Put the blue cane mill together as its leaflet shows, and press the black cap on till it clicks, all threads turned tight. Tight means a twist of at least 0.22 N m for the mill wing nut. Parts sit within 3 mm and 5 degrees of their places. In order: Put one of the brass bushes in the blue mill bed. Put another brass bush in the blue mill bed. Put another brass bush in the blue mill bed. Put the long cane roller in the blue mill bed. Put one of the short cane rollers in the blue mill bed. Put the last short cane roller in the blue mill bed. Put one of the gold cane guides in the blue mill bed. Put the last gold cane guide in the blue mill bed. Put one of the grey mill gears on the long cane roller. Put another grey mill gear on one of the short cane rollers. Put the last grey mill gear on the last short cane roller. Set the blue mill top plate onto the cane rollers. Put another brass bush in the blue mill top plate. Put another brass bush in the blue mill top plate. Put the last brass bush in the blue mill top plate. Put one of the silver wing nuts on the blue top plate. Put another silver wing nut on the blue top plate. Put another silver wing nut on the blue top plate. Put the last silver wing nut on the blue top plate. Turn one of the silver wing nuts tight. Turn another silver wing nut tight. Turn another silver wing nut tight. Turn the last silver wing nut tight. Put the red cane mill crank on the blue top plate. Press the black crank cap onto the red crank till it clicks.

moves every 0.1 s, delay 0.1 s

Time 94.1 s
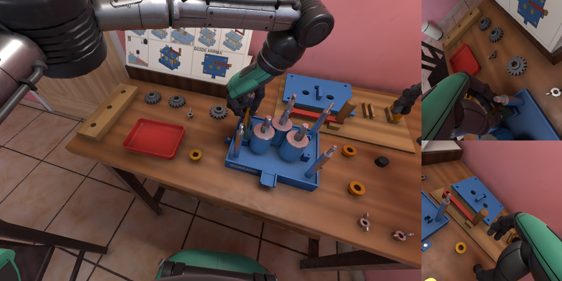C555 R595567305500600500508500600059t515510625i524584626m506584626r490541566l478539560e626533203 L522582330516598490594482470003t515463624i524445625m505445625r490457556l478458550e459519303 E506546

hold
L499499500
hold
hold
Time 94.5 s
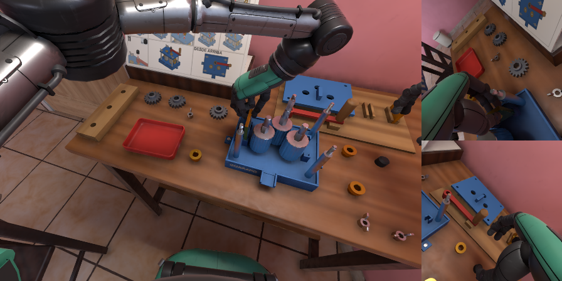C555 R595567305500600500508500600059t515510625i524584626m506584626r490541566l478539560e626533203 L523582329509599492595489470003t515463624i524445625m505445625r490457556l478458550e463519302 E506546

L503502501500500503500e509508499
L504506501500501506500e515512497
L504508500499501505500e512512497
L502508499500500503500e508511499
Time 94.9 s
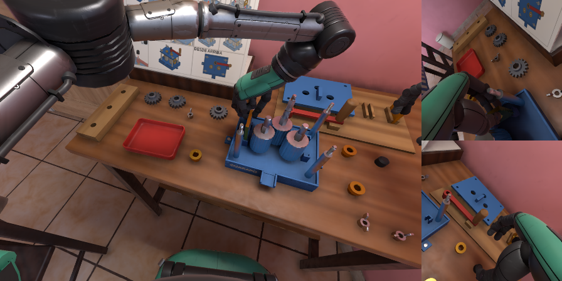C555 R595567305500600500508500600059t515510625i524584626m506584626r490541566l478539560e626533203 L524584330505600492595493470003t515463624i524445625m505445625r490457556l478458550e466522301 E506546

hold
hold
L499499500
hold
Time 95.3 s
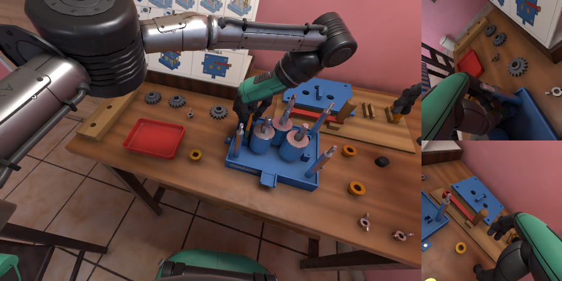C555 R595567305500600500508500600059t515510625i524584626m506584626r490541566l478539560e626533203 L524586329502600492595495470003t515463624i524445625m505445625r490457556l478458550e468525301 E506546

L500500500t502487496i498506498m500507497
Lt501496499i499502499m500502499
Lt500501500i500499500m500499500
Lt500501500m500499500
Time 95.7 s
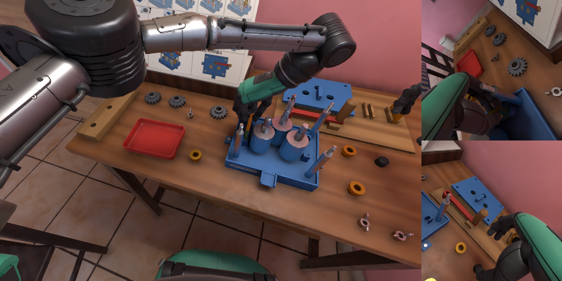C555 R595567305500600500508500600059t515510625i524584626m506584626r490541566l478539560e626533203 L524586330502600492595495470004t515464624i524445625m505445626r490457556l478458550e468525301 E506546

Lt500501500i500498500m500498500
Lt500502500i500498500m500498500
Lt500505500i500494500m500494500r500501501l500501501
Li500494500r500501502l501503503
Lt500502500r500502506l500501504
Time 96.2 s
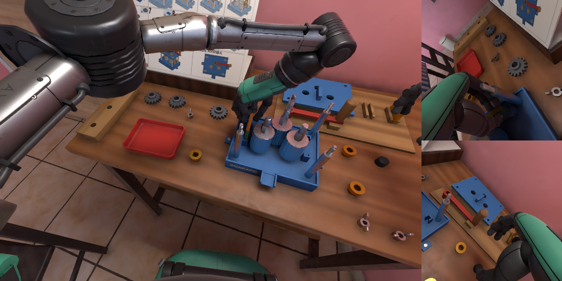C555 R595567305500600500508500600059t515510625i524584626m506584626r490541566l478539560e626533203 L524586330503600492595495470010t515467625i524442625m505442626r490457556l478458550e468525301 E506546

Lm501498500r500501504l500501503
R501500501500501500500t500503500i500497500m500497500 L499498500r500503504l501501505
R505503505500507500500t500508500i500492500m500491500 L499489500500501500500r500502503l501501504
R509506510500513500500t500512500i500488500m500488500 L497478500500502500500r500501503l501500504
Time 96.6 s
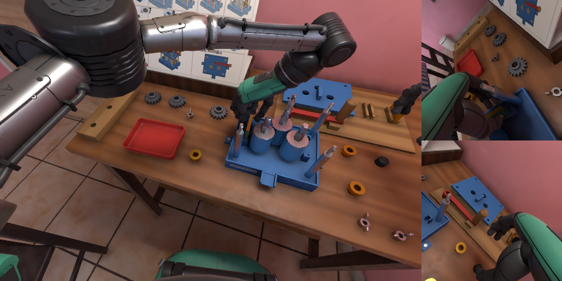C555 R595567306500600500508500600058t515510625i524583626m506583626r490541566l478539560e626533203 L524586330502600492595495470018t515470625i524437625m506436626r490460561l478461555e468525301 E506546

R512506513500517500500t500511500i500488500m500487500 L491472500500507500500l500500502
R512503514500519500500t500510500m500494500 L484471500501514500500r500499501e477474503
R513501515500520500500t500503500i499494500m500494500 L478477501501518500500r500499501e471466501
R514500516500520499500t500504500 L475483501501519500500e469463498
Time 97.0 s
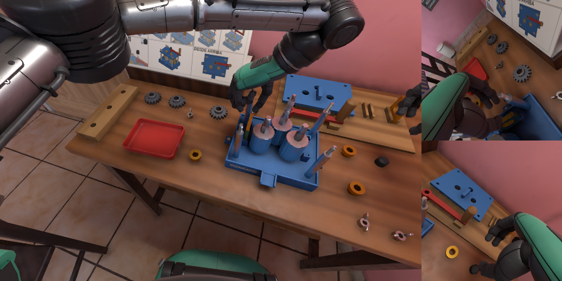C555 R599569310500600500526500597033t515522625i524570626m506570626r490541566l478539560e627531209 L521577330502600492593495463018t515470625i524437625m506436626r490461564l479461559e462518302 E506546

R516501517500520499500t500503499i500497499m500498499 L472488501501520500500r500499501e465472498
R516501517500520500500t501512497i500494498m500495498r500500498l501501498 L471490501501520500500
R516500518500520500500t500502500i500499500m500498500r500499500l501500500 L470492502501520500500e457493499
R516501518500519500500t501506499i499497500m500496499r500500499l500500499 L469494502501520500500e455497497
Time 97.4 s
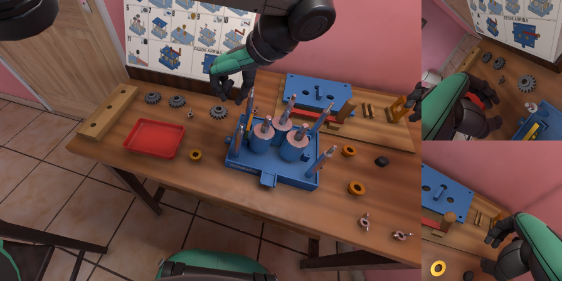C555 R606570316500600500552500585023t515527624i524565625m506566625r490541566l478539560e628528218 L511571330500600494579496439018t515470625i524437625m506436626r490460565l479461559e447506301 E506546

R517501519500519499500t500496501i500502501m500502501r500500501l500500501 L468495502501520500500
R517502518500520499500t500497501 L467497501501520500500
R517500519500520499500 L468497501501520500500
R517501518500519500500i500501500 L467498501501520500500
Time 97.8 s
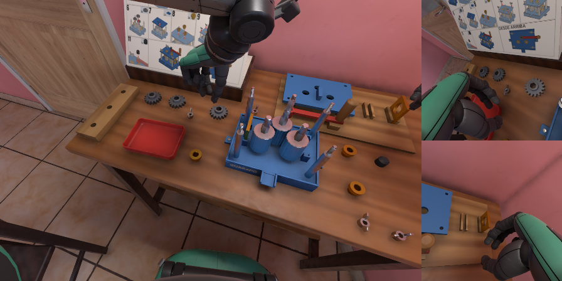C555 R613570325500600500576500565019t515530624i523564625m506564625r490540566l479539559e627526229 L497568331498600496555497417018t515470625i524437625m506436626r491459566l479461559e429505299 E506546

R517502518500519500500 L467498502501520499500
R517502518500520500500e492493528 L468498502501520499500e452505477
R517502519500520500500 L468499502501520499500e453506473
R517502519500519500500 L468499501501520499500
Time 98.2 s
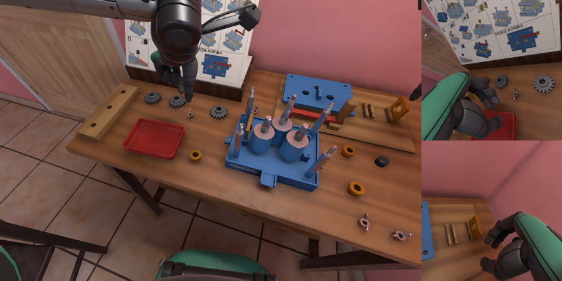C555 R620571331500600500589500545022t515528625i523565625m506565625r490540566l479539560e625524240 L485568332498600497533498406018t515470625i524437625m506436626r491459566l479461559e409507291 E506546

R517505518500519499500 L469500501501520499500
R517505518500520499500 L470499501501520499500
R517507518500520500500 L471499501500520499500
R516508517500519500500 L473498502500519499500
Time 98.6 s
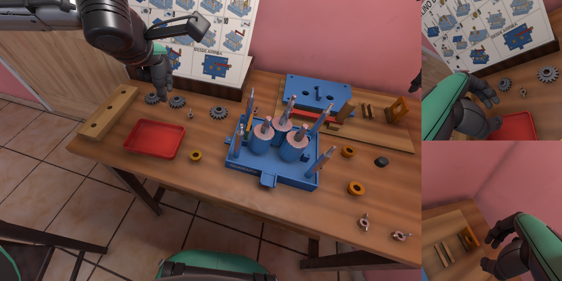C555 R628573340500600500599500515022t515528625i523565625m506565625r490540566l479539560e620523252 L471568332499600499501499400018t515470625i524437625m506436626r491459566l479461559e391513279 E506546

R515509516500519500500 L476496501501518499500
R514511516500520499500 L480494501501516499500
R513515515500520499500 L487495500500510499500
R512519513500518500500
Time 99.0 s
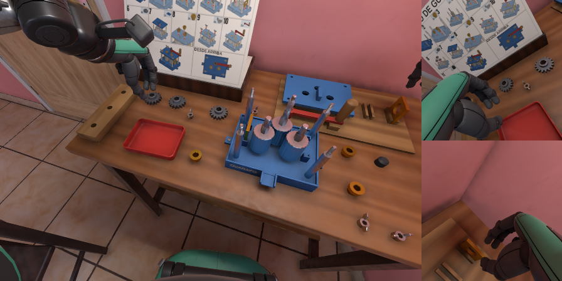C555 R634576346499600500600501490022t515528625i523565625m506565625r490540566l479539560e612524264 L462567333500600500478500402018t515470625i524437625m506436626r491459566l479461559e381519266 E506546

R509523510500513500500 L499499500500501500500
R506524506500508499500
R503516502
hold
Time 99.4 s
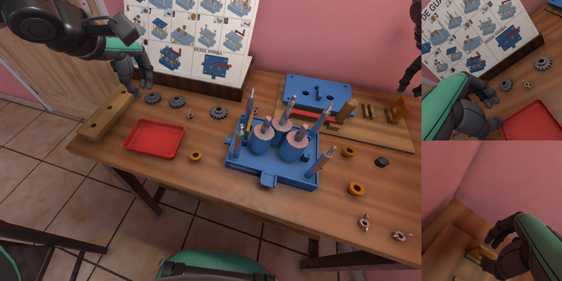C555 R638586351499600499595500468022t515528625i523565625m506565625r490540566l479539560e602529274 L460566333500600500472500404018t515470625i524437625m506436626r491459566l479461559e380520264 E506546

hold
hold
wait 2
R499500501 L500500500
hold
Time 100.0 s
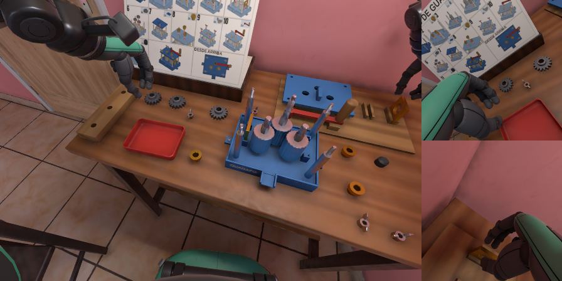C555 R638587351500600499594500467022t515528625i523565625m506565625r490540566l479539560e602530275 L460566333500600500472500404018t515470625i524437625m506436626r491459566l479461559e380520264 E506546

hold
hold
R503505498 L500500500
R505511497
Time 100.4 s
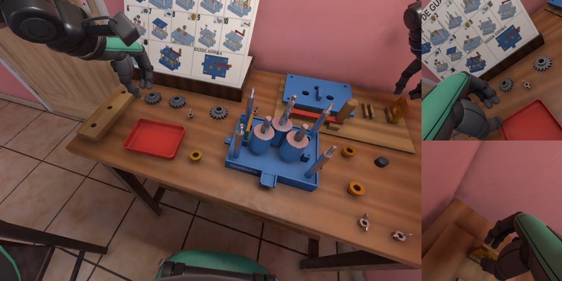C555 R638587351500600499594500467022t515528625i523565625m506565625r490540566l479539560e602530275 L460566333500600500472500404018t515470625i524437625m506436626r491459566l479461559e380520264 E506546

R504513497e501502500
R502511498
R500506499
hold
